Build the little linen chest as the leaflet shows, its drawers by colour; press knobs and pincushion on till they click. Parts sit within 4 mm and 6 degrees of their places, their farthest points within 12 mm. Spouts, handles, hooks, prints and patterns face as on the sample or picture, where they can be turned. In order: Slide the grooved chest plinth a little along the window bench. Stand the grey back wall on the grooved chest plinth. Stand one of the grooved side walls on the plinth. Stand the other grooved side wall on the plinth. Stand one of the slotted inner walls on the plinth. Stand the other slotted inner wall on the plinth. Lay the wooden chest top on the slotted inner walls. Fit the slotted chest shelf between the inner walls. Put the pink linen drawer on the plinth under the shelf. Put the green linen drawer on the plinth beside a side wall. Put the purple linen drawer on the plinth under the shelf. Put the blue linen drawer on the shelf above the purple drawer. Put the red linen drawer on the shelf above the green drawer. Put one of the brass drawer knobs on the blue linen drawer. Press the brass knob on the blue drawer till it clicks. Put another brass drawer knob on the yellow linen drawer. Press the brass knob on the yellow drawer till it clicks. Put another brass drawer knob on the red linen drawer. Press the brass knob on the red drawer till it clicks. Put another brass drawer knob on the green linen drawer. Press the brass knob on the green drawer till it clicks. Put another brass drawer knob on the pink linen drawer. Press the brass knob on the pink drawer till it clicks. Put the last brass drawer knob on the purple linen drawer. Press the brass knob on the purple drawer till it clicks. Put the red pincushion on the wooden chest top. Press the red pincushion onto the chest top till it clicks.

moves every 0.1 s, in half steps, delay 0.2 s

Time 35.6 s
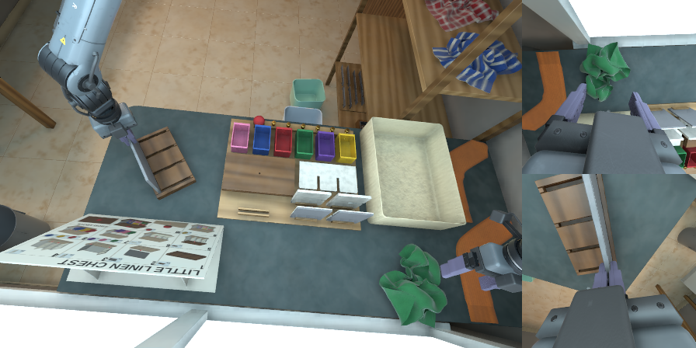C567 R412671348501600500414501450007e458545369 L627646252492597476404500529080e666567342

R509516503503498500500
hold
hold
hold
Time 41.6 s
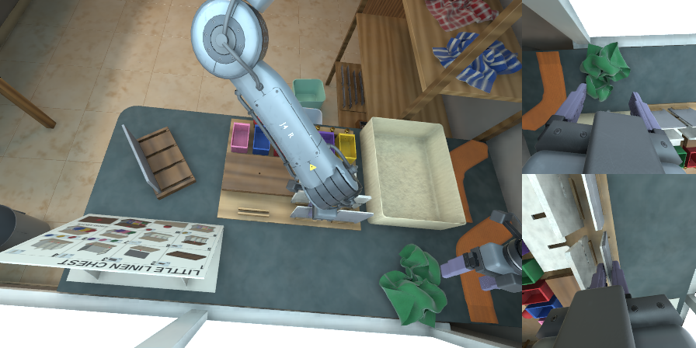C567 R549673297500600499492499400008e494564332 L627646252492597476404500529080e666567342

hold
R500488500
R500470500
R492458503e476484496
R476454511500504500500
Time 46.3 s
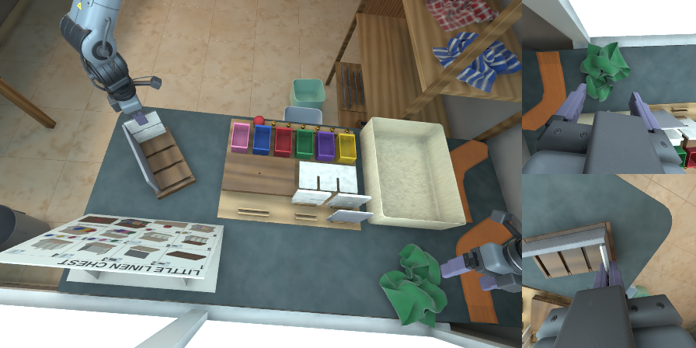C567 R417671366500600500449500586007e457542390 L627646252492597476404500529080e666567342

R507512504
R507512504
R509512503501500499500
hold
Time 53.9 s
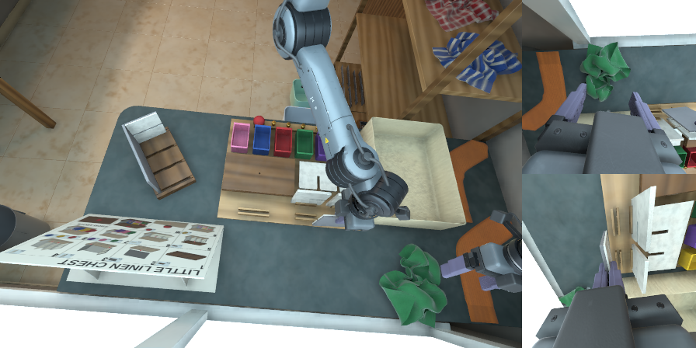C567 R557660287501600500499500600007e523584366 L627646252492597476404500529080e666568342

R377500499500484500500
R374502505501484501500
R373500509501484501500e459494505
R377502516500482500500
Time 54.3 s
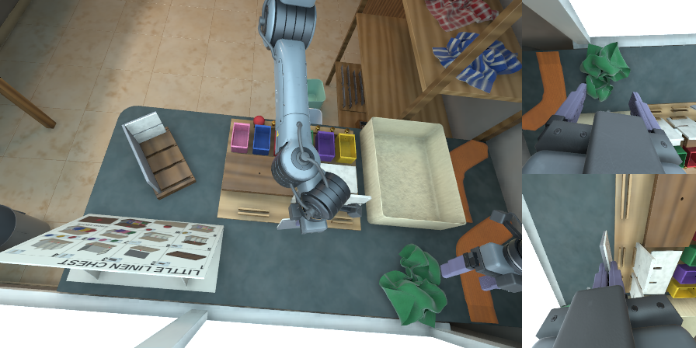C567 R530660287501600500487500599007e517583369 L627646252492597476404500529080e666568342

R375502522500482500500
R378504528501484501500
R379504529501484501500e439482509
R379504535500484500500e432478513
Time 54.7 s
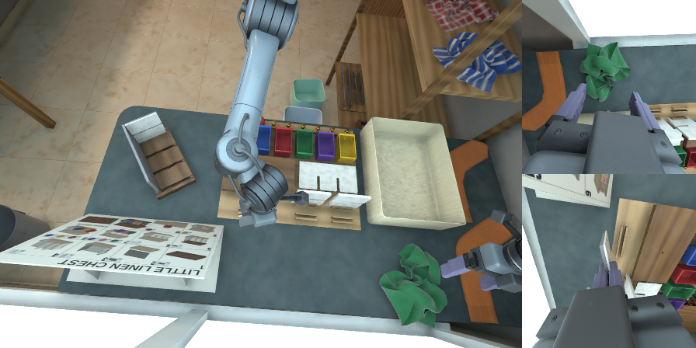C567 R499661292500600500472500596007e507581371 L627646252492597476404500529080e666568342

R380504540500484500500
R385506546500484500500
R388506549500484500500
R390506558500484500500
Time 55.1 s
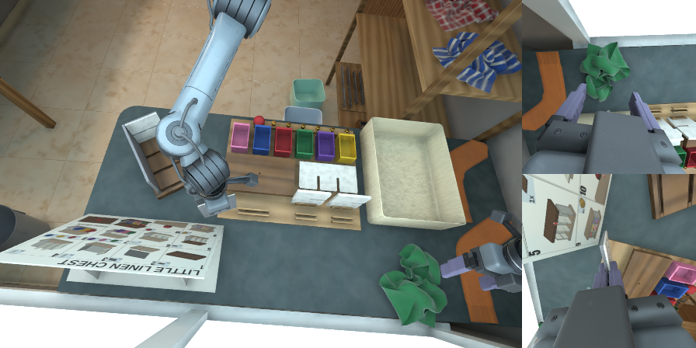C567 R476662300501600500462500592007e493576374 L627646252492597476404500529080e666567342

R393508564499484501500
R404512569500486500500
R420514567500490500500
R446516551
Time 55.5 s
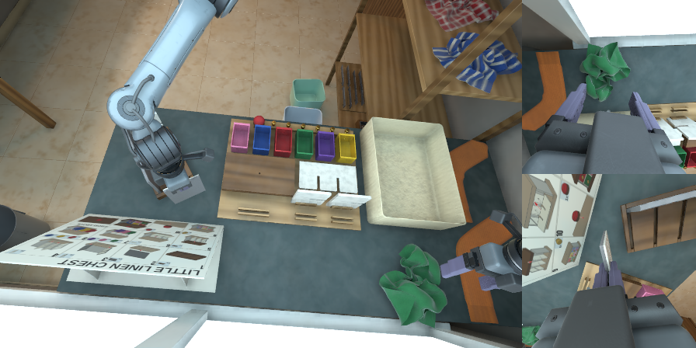C567 R450664316501600500450500587007e482570380 L627646252492597476404500529080e666567342

R474516533
R492512514501500501500
R497506506
hold
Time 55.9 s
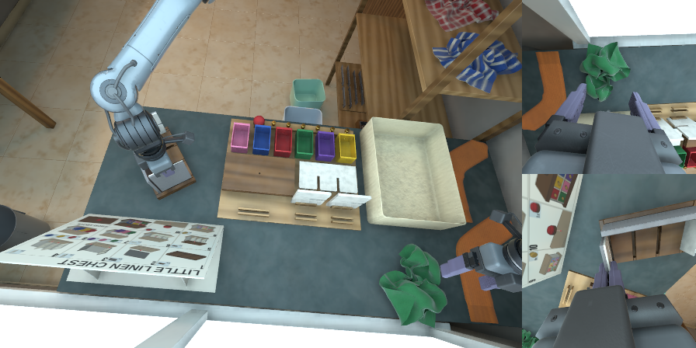C567 R445667322500600500449500586007e479568383 L627646252492597476404500529080e666567342

R499500501
hold
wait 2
R497504497
R493510496499498499500
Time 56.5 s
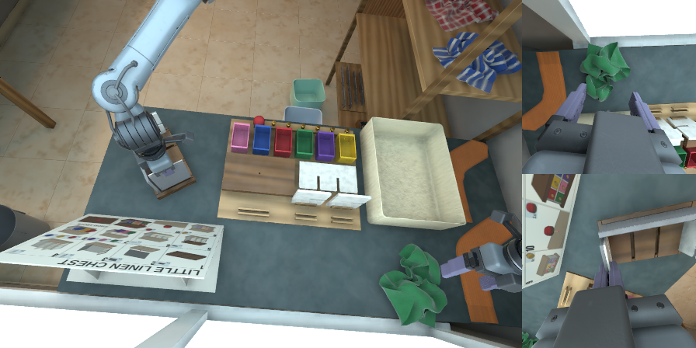C567 R444667322500600500449500586007e479567383 L627646252492597476404500529080e666567342

R494514497
R499514499499500501500
R501514499
R500514500
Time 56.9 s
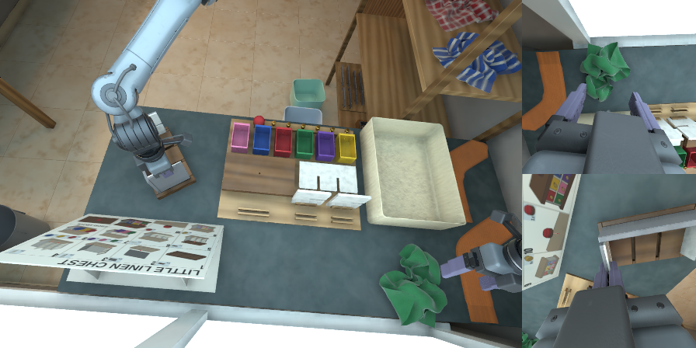C567 R443670322500600499449501586007e479568381 L627646252492597476404500529080e666567342

R504516501
R507518504501498499500
R509514505
hold
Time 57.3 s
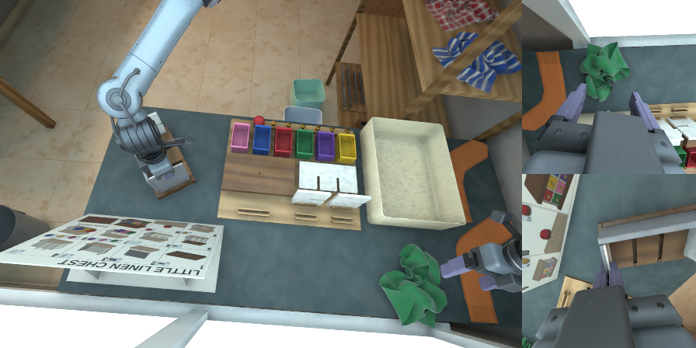C567 R443672322500600500448500586007e479568380 L626646252492597476404500529080e666567342

hold
R509514505501500499525
hold
hold
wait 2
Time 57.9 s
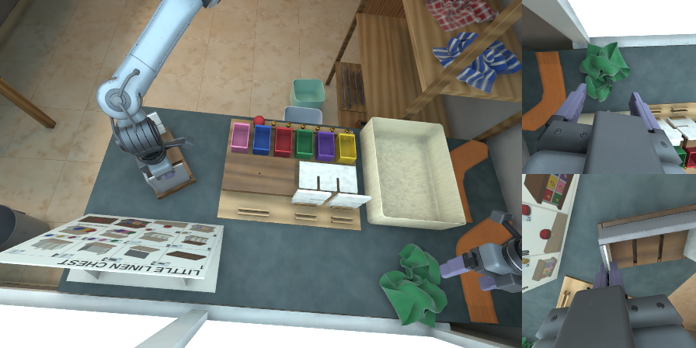C567 R444673323501600500448500586022e479568380 L627646252492597476404500529080e666567342

hold
R497494500
R499480499
R497460497499500501500
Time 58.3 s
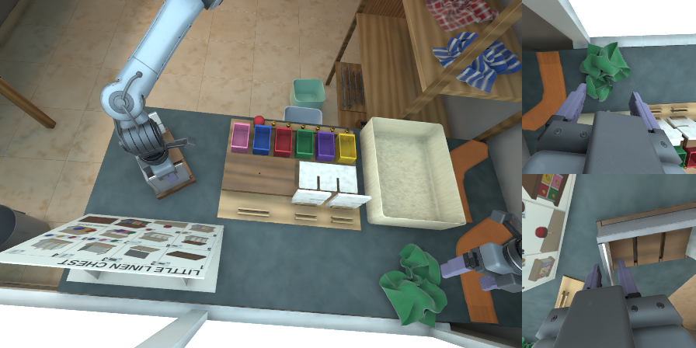C567 R444673322501600500448500586032e480568380 L627646252492597476404500529080e666567342

R500444497
R511440494e492490523
R544452492500506500500
R579468489500512500500
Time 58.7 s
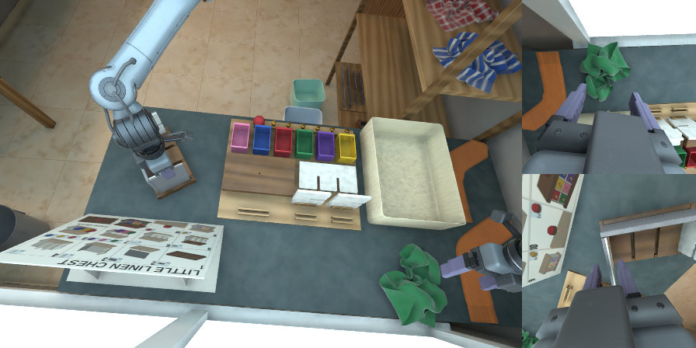C567 R446661321500600499449500586032e478567385 L627646252492597476404500529080e666567342

R609484487500516497500
R620492484500520497500
R621496485500522500500
R623500486500522500500
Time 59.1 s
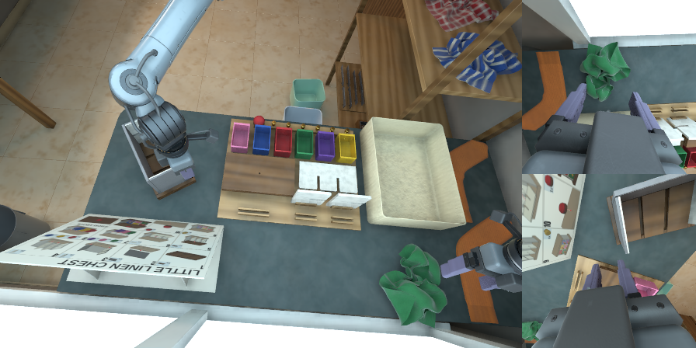C567 R469657318500600499461501592032e487572390 L627646252492597476404500529080e666567342

R623502486500522500500
R620502487500522500500
R620502487500522500500
R621502485500520500500e557516504
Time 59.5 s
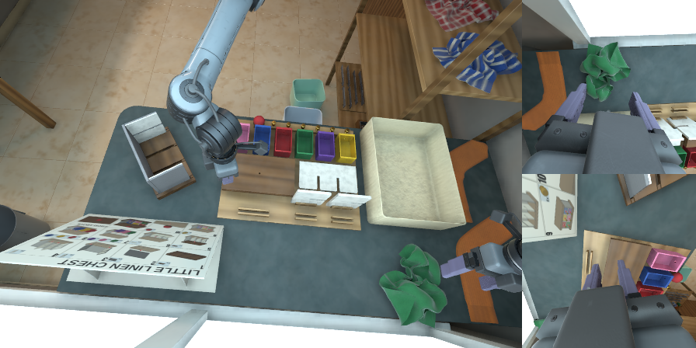C567 R496657315500600499477501597032e502578392 L627646252493597476404500529080e666567342

R621504485500520500500e544512503
R620506487500522500500e531506502
R621506488499522499500e520504497
R620506487499520499500e510504487
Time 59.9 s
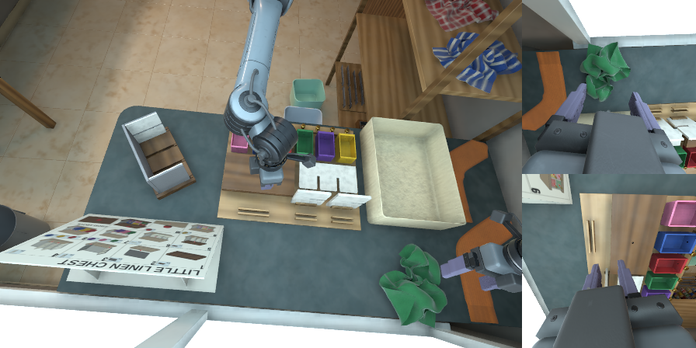C567 R523658313499600500494500600032e513581393 L627646252493597476404500529080e666568342

R611510487500518500500e504504476
R599516489500514500500e499504469
R569520491499508499500e495504470
R539520496499504499500
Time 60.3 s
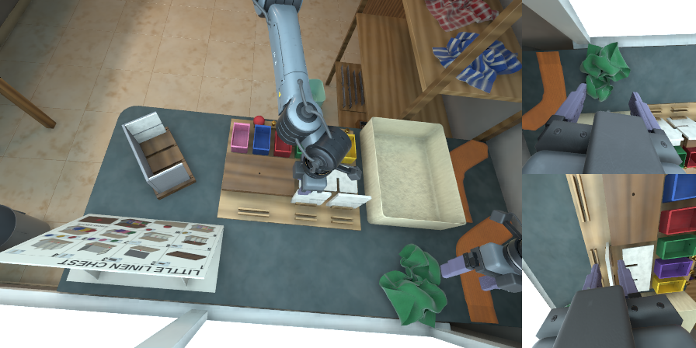C567 R547661310499600500506500600032e514582388 L627646252493597476404500529080e666567342

R516512498
hold
R500500500
hold
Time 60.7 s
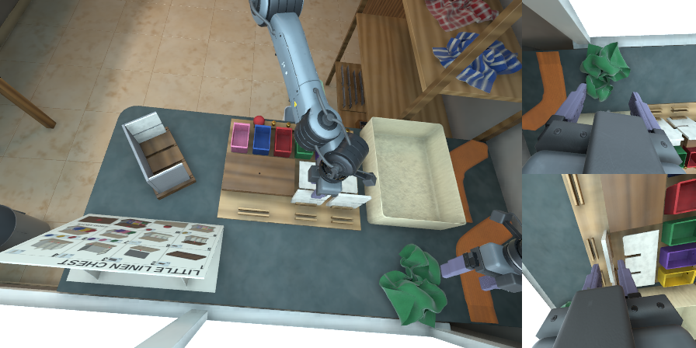C567 R550663309500600499507501600032e513582385 L627646252492597476404500529080e666567342

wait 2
R501520499
R503540497
R503544497500502500500
R501538499
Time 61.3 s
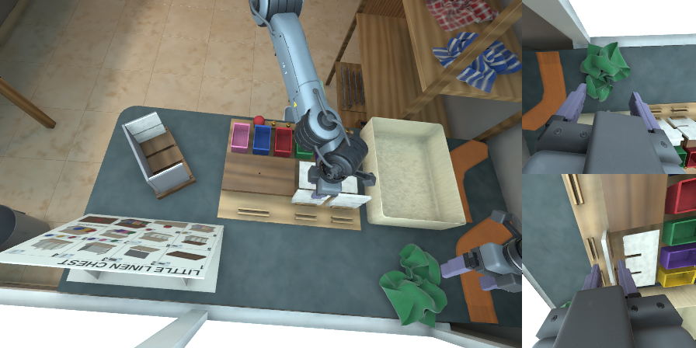C567 R550667309500600499507501600032e512582383 L627646252492597476404500529080e666567342

R501522499
hold
R500500500
hold
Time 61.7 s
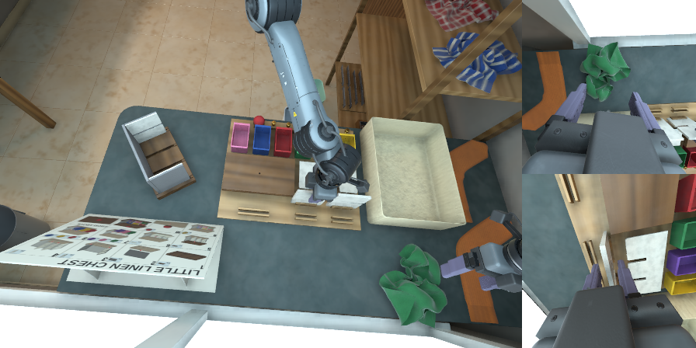C567 R551673309500600499508501600032e511582381 L627646252492597476404500529080e666567342

R499500501500500500468
hold
hold
hold
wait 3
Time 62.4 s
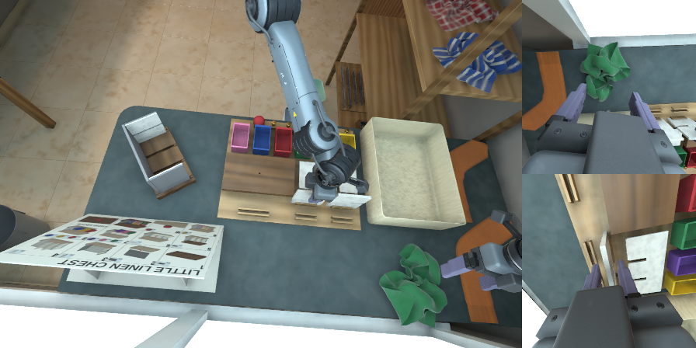C567 R550673309500600499508501600018e511582381 L627646252492597476404500529080e666567342

hold
R500496500
R500482500
R500464500
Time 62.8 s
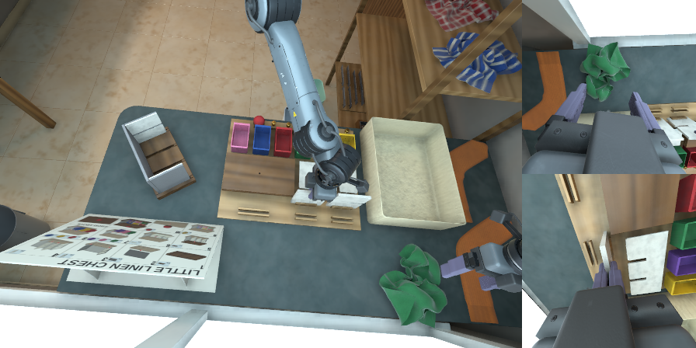C567 R550672309500600499508501600007e511582381 L627646252492597476404500529080e666567342

R494442503500498500500
R480428506
R448434517500494500500e527496550
R419446528500488500500e533494556 L500500500
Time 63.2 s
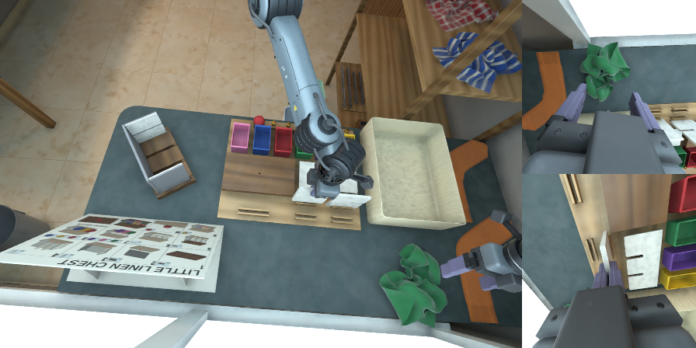C567 R549662309500600499507501600007e514582388 L627646252492597476404500529080e666567342

R398462536501484501500e537492554
R392480539501484501500e538492541
R388492537501484501500e528494526
R387498539501484501500e519498512
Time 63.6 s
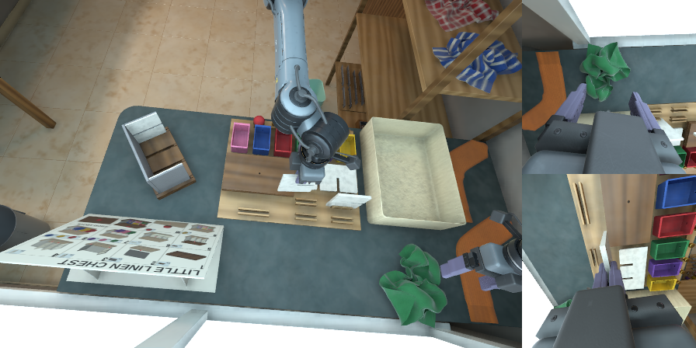C567 R531652316500600499498501600007e522580399 L627646252492597476404500529080e666568342

R388504540501484501500e500498503
R388508540501484501500e479498499
R387508539501482501500e455494501
R388510537500482500500e438488508
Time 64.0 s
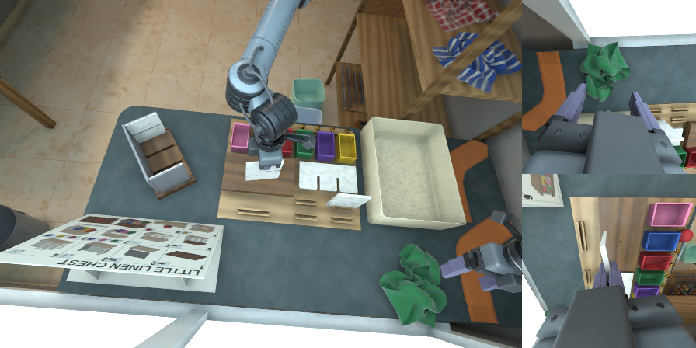C567 R506652324500600500485500599007e522580401 L627646252492597476404500529080e666568342

R388512537500484500500e430482513
R389514539500484500500
R389516539500484500500
R388516537501484501500
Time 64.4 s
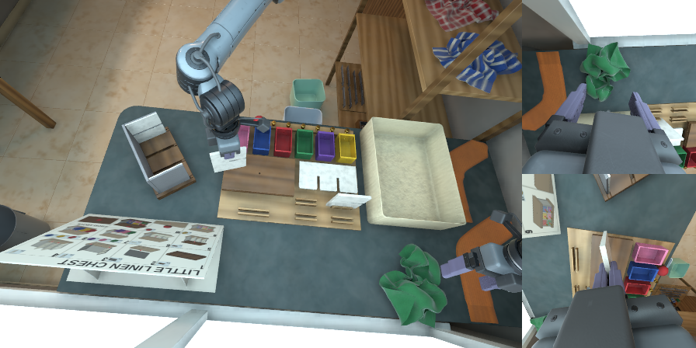C567 R481654333500600500472500596007e507576403 L627646252492597476404500529080e666567342

R391516537501484501500
R391518537500482500500
R389520539499482501500
R391522537499484501500
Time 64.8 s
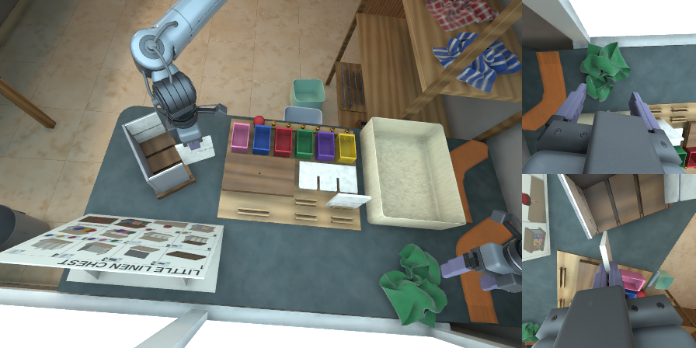C567 R457658341500600500460500592007e493570404 L627646252492597476404500529080e666567342

R401524536501488501500
R412522530501492501500
R438520522
R466520512500498500500
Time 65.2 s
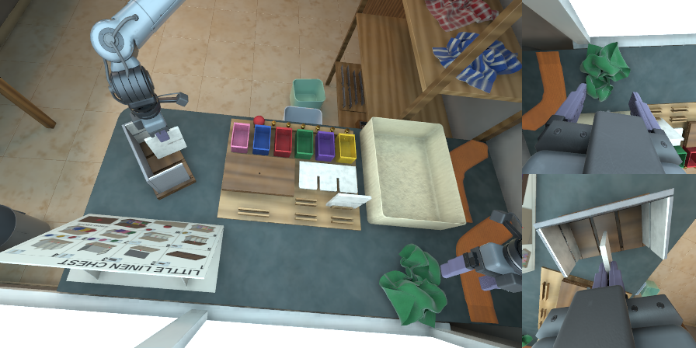C567 R434664349500600500450500587007e481565398 L627646252492597476404500529080e666567342

R487514505
R496506502
hold
hold
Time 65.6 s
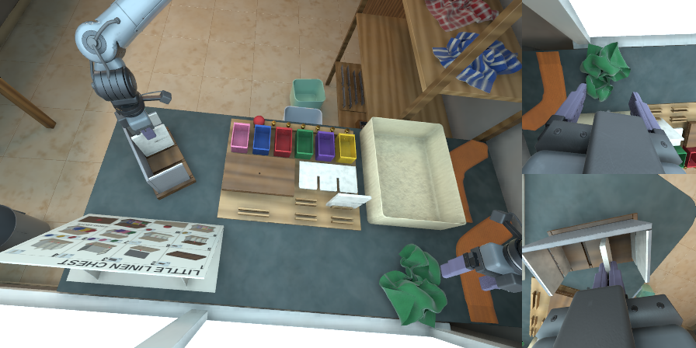C567 R427667351500600500449500586007e479564395 L627646252492597476404500529080e666567342

hold
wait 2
R497506497
R496510496499500501500
R497512494
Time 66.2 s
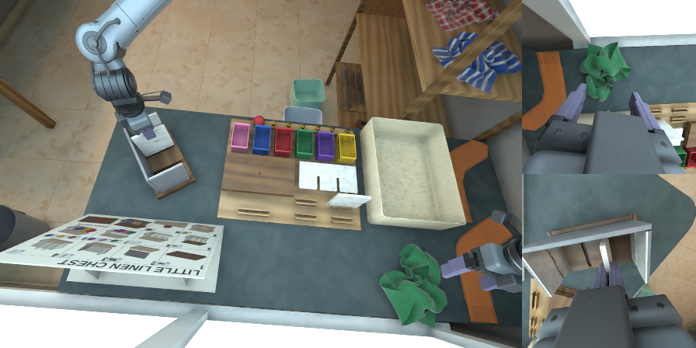C567 R426668352500600500449500586007e478564395 L627646252492597476404500529080e666567342

R500516500
R499514499
R500512500
R504516501
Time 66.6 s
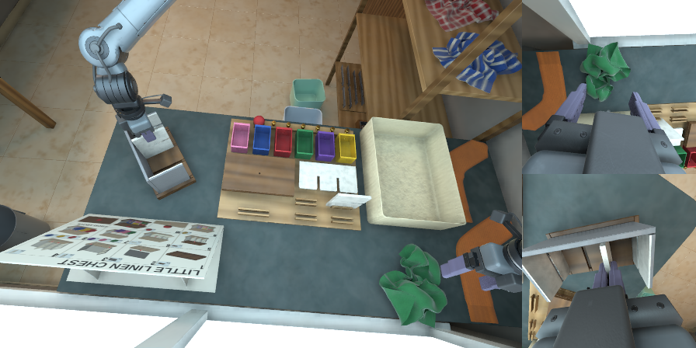C567 R426670351500600500449500586007e478565393 L627646252492597476404500529080e666567342

R509518503500498500500
R510516501501498499500
hold
hold
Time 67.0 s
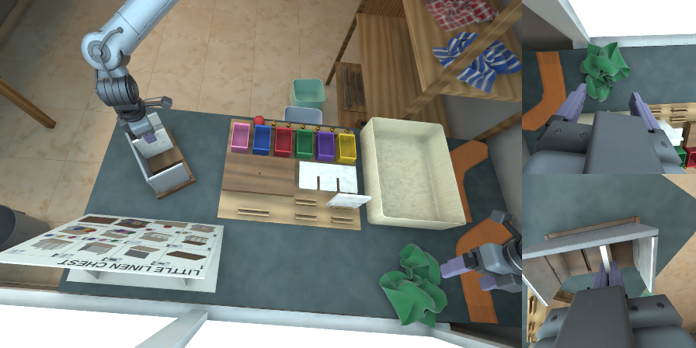C567 R426672351500600500449500586007e478565392 L626646252492597476404500529080e666567342

R511516502501500499525
hold
hold
hold
R507512501
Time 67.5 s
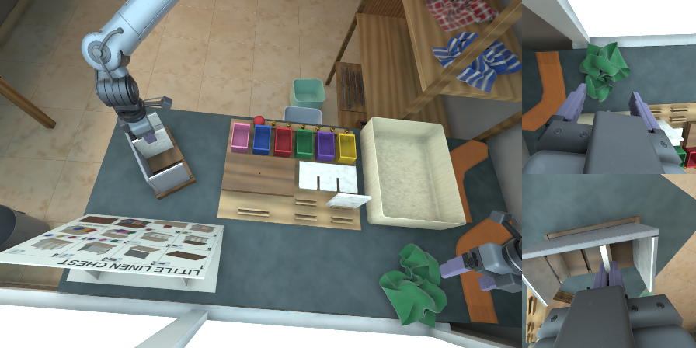C567 R427673351500600501449499586020e479565392 L627646252492597476404500529080e666567342

hold
R497494500
R499480499
R496460499499500501500
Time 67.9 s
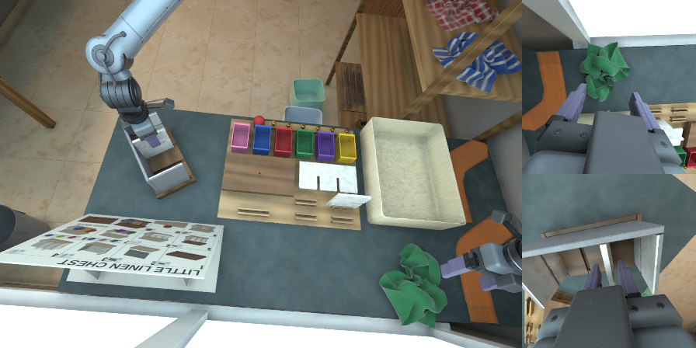C567 R427673351500600501449499586032e479566391 L627646252492597476404500529080e666567342

R496446499
R507444496
R539454485500502500500
R574468477500504500500
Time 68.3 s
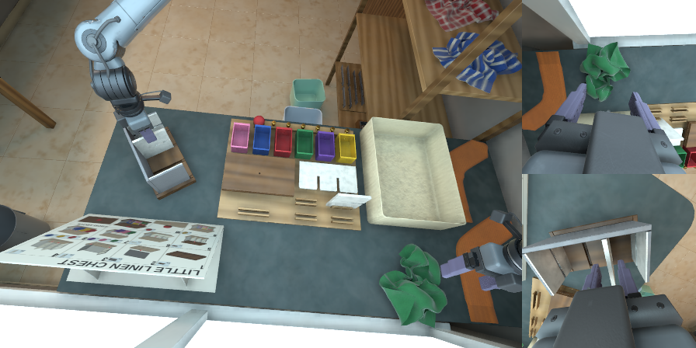C567 R427663350499600500449499586032e479564398 L627646252492597476404500529080e666567342

R602484473500508500500
R612490468499512499500
R618494465499514499500
R618496465500516500500
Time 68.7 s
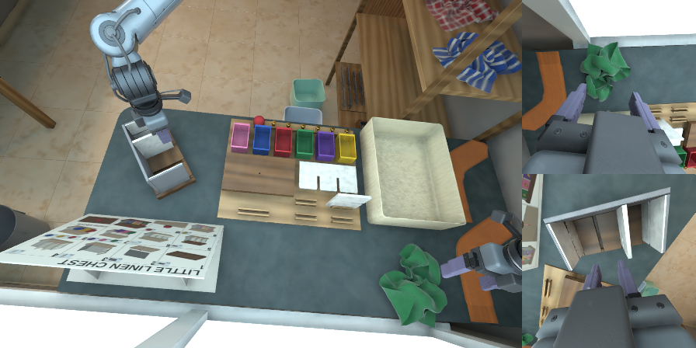C567 R450657344499600500455500589032e489568405 L627646252493597476404500529080e666567342

R618500465501516499500
R616500467500514497500
R616500467499514499500
R617502470500514500500
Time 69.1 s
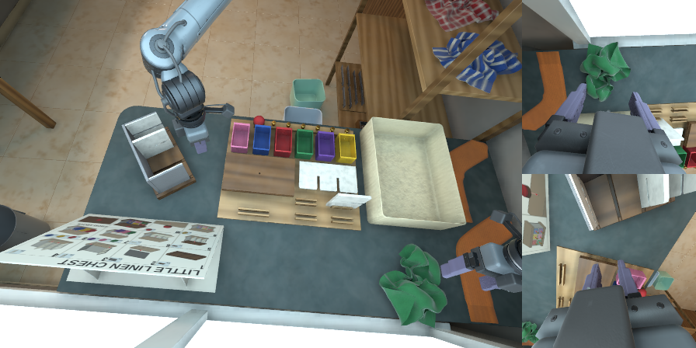C567 R473657337499600500464500593032e504574406 L627646252493597476404500529080e666567342

R616502467500514500500
R615502465500516500500e544508503
R616502467500516500500e527504503
R616502467500514500500e514502502
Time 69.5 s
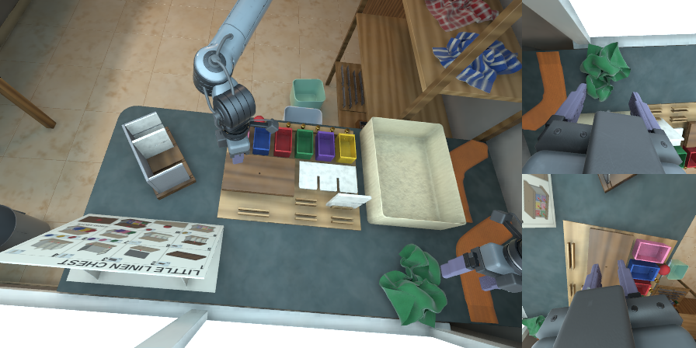C567 R499657330499600500476500597032e516577407 L627646252493597476404500529080e666567342

R616502467499514499500e500502494
R615502468499514499500e487504485
R614502467500514500500e484508471
R616504467500514500500
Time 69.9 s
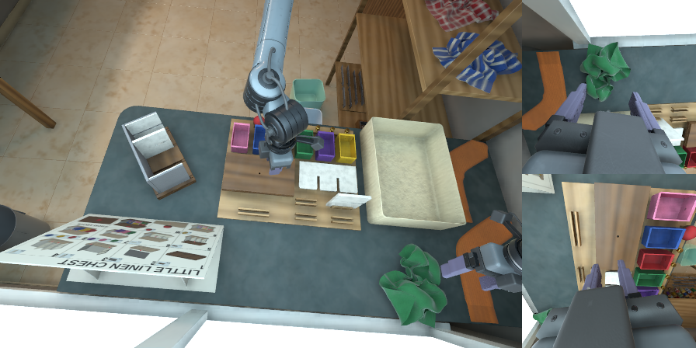C567 R525657323499600500487500599032e517578406 L627646252493597476404500529080e666568342

R618504465499514499500
R618504468499514499500
R618506468499514499500
R615508468499514499500
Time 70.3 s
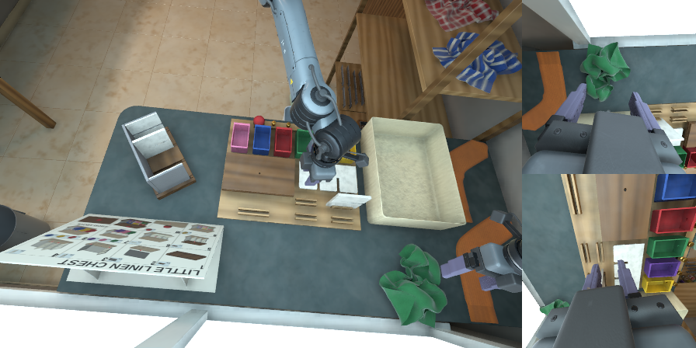C567 R554658315499600500499500600032e515581394 L627646252493597476404500529080e666567342

R609510468500510500500
R598512472500506500500
R570514481500504497500
R539516490
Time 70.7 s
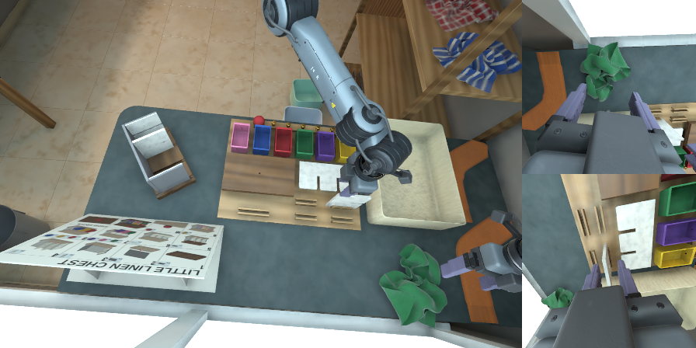C567 R575661309499600500506500600032e522584379 L627646252493597476404500529080e666567342

R517512497500500500500
hold
hold
hold
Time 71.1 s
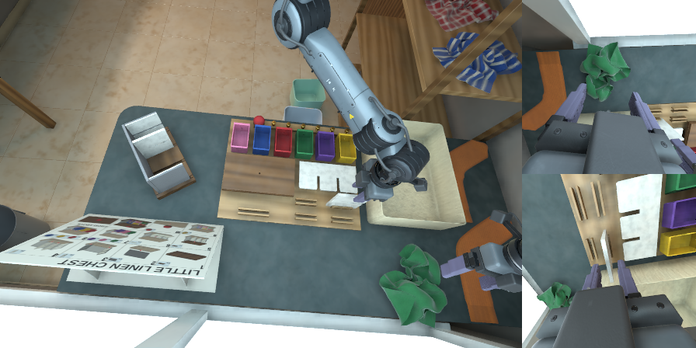C567 R580663307499600500507500600032e526584375 L627646252493597476404500529080e666567342

hold
R499520499e495500490
R500540497499502499500e498500484
R501544496e504500484
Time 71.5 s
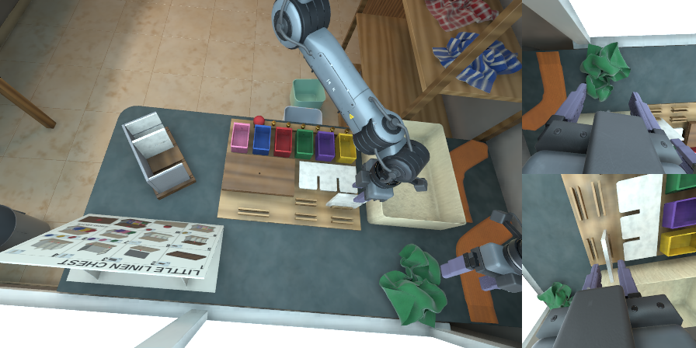C567 R580665307499600500507500600032e525584374 L627646252492597476404500529080e666567342

R503538500500502497500e505500489
R500522500
hold
hold
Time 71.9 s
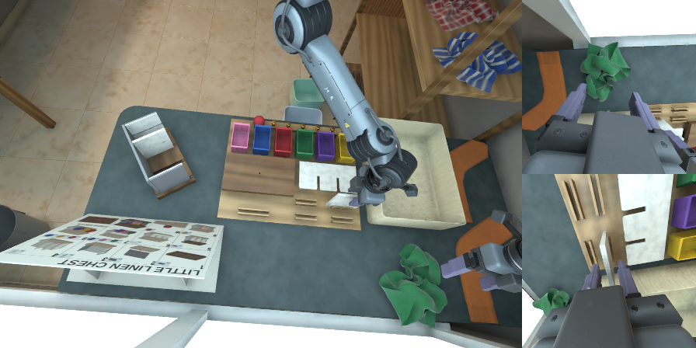C567 R580672307501600500509500600032e526584372 L627646252492597476404500529080e666567342

R500500500
R500500500500500500468
hold
hold
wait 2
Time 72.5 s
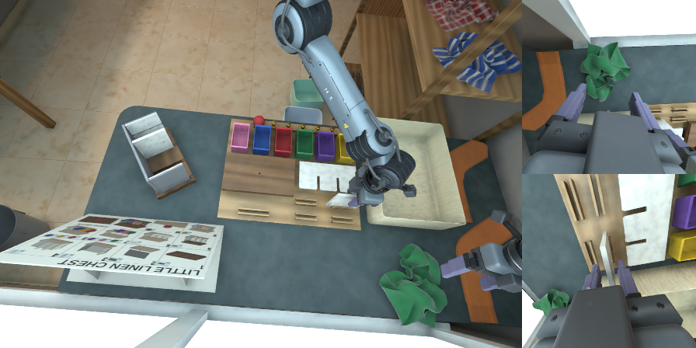C567 R580672307501600500509500600013e526584372 L627646252492597476404500529080e666568342

hold
R500498500
R500480500
R499462501
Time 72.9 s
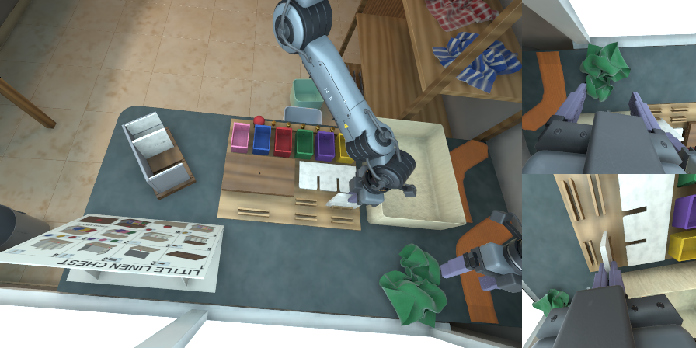C567 R580672307501600500509500600007e526584372 L627646252492597476404500529080e666568342

R489456514
R473458532499498501500
R444466554500494500500
R418474566501490501500
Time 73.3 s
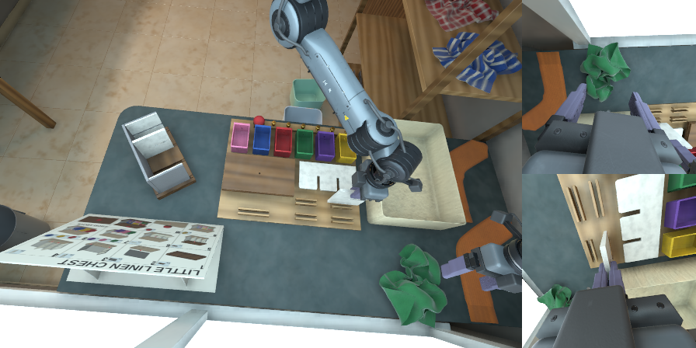C567 R577663310501600499508501600007e522584378 L627646252492597476404500529080e666568342

R403482568501488501500
R396488561500486500500
R391492557500484500500e459466582
R388494551501484501500e470466573
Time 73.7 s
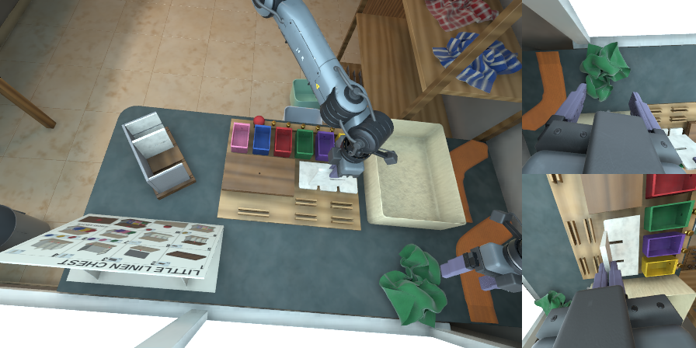C567 R557659324501600499499501600007e511579398 L627646252492597476404500529080e666568342

R384496544501484501500e484466567
R387498542500484500500e492470558
R384498539500486500500e489474544
R381498533501486501500e481478529
